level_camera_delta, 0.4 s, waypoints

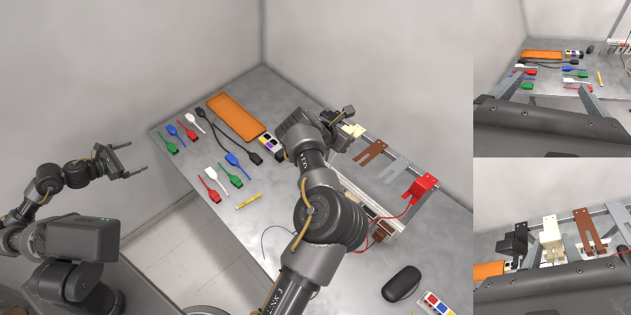R 261 753 612, 60 64 48, 62 0 -78, 39. L -432 923 700, 70 38 61, 58 19 -79, 110. Camera 1191, -6 81 59, 100 7 0

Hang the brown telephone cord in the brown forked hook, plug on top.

R493500494500500500511 L500500500
